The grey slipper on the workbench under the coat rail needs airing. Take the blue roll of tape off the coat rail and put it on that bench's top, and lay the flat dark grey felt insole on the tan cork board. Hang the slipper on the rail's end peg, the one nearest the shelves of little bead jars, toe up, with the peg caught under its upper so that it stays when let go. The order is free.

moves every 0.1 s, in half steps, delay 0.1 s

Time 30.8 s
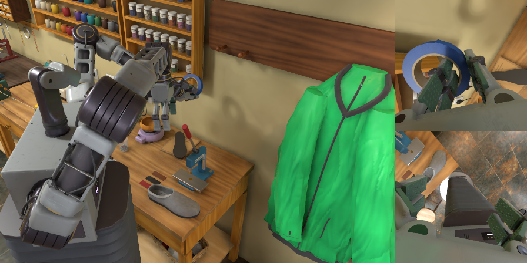C535 R474659477507599487485488402112e456587387 L494692587540558571520570431025e383620578

R485600539497512495500e506520573 L444580492465488512500e482502498
R487600538497512495500e506526576 L444580492465488512500
R486598536498510497500e506530573 L441578492465488512500
R488598535501510497500e516540569 L440576490467488513500
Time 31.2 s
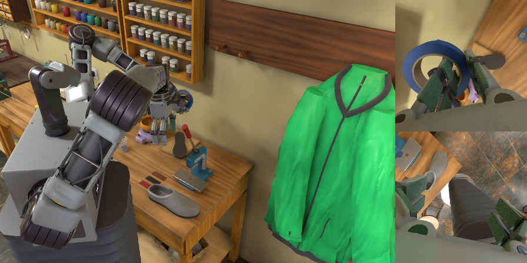C535 R471679485509598483478485404112e457591398 L484709587530576558521554418025e380620578

R488600535503512501500e543562556 L437578485467488513500
R488600535506512501500e566580544 L433576480469490511500
R486602533508512502500e565586538 L428574476471490510500
R488596532511510502500e554584533 L424570474473490511500
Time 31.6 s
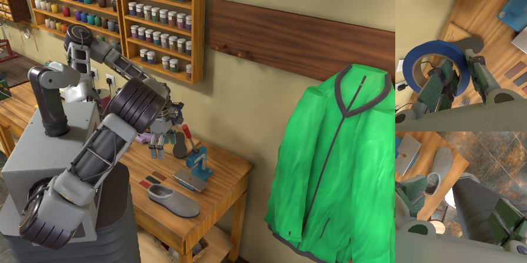C535 R469704495507598483468486406112e468607412 L469728584517591537525532409025e376619576

R487596531511510502500e544584533 L420572472473490511500
R485596532511512502500e540586533 L420570472473492511500
R486596533510512500500e536592531 L424568474473492511500
R488594532509510503500e535602527 L427568475475492510500
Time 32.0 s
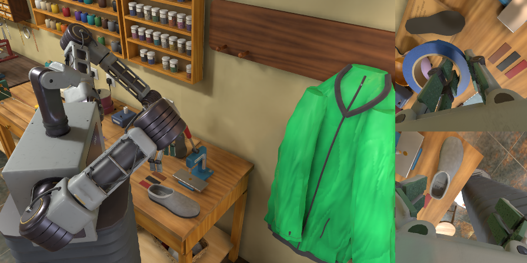C535 R466723501504599488462491408112e475620417 L454743579509597521529517406025e375618576

R490592531509510503500e529602524 L435572476477492509500
R490590528511512502500e524602520 L448574480483494507500
R489588530510512500500e515602519 L460576484486494505500
R489584527508510502500e512612514 L473580489492496503500
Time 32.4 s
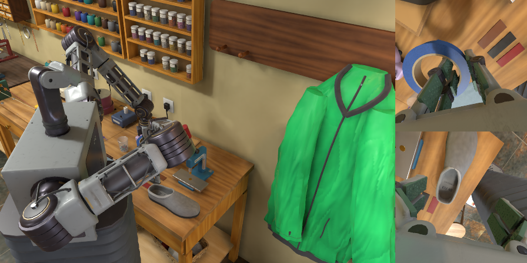C535 R464743508502600494455495411112e481641422 L441759575502600504533503406025e377622579

R493572522508508502500e509606506 L486576493497498502500
R496552515507506500500 L494566495
R497532507504504499500 L498550497
R498512501e501538497 L499536498
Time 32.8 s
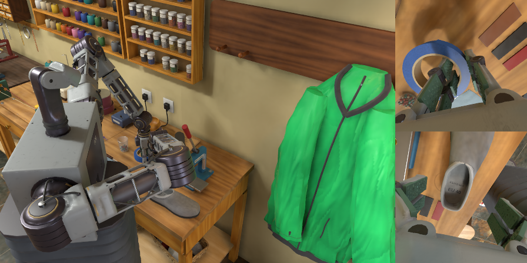C535 R462760514500600499449499414112e483661424 L437778574499600500535500406025e383637585

L498526497
L499516498
L498510497
hold
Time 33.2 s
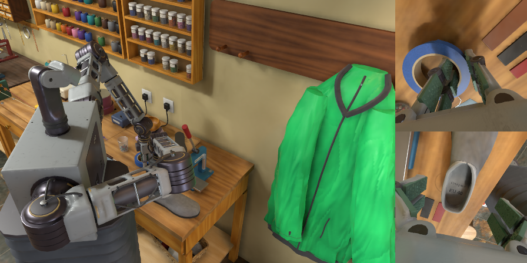C535 R462761514500600500449500414112e484665423 L437783574500600500535500406025e384641587

hold
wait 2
L499496498
R497494495
L501496497
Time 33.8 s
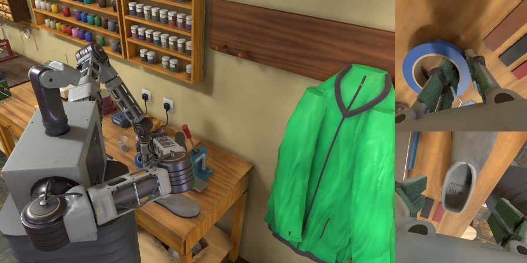C535 R462761514500600500449500414112e484665423 L437784574500600500535500406025e384641587

L501496497
hold
hold
L498496497500500500525
hold
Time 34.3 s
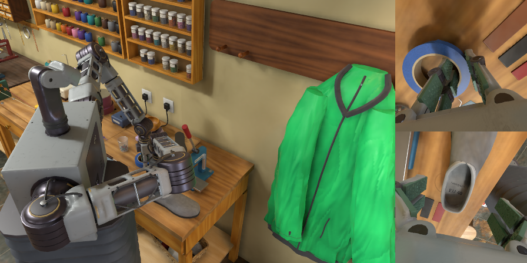C535 R462761514500600500449500414112e484664423 L437784574500600500535500406025e384641587

hold
hold
hold
L499490498
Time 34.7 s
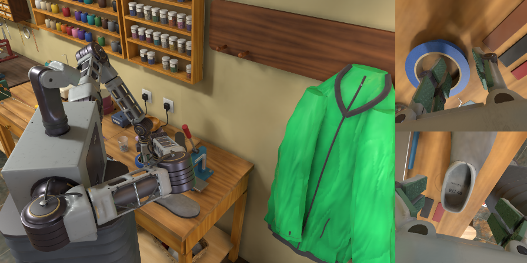C535 R462761514500600500449500414112e484664423 L437784574500600500535500406050e384641587

L499482498
L499466498
L501450497499502498500
L506434491499506496500
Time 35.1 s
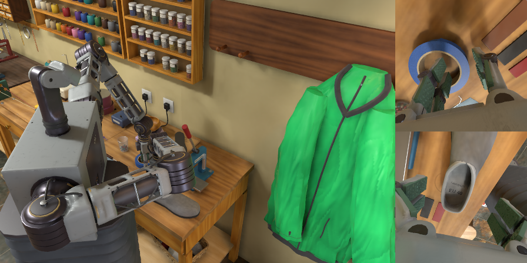C535 R462761514500600500449500414112e484664423 L437780574500600500535500406050e383638586

L514422488497508492500
R501502497 L524414481495510489500
R504510495e501526497 L531408479494514487500
R508524494e502544492 L535404476493518486500
